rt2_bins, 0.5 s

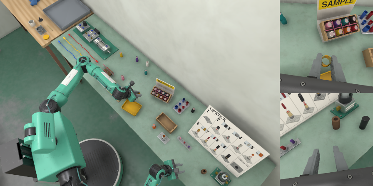R 667 -403 102, 75 -18 -64, -25 -97 -2, 30. L 644 172 152, 66 5 -75, 8 -100 0, 19. Base. Camera 443 -468 1490, 14 43 -89, 90 -43 -7

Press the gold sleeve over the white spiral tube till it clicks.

0 128 128 128 128 128 128 184 119 33 116 129 127 88 255 128 128 128
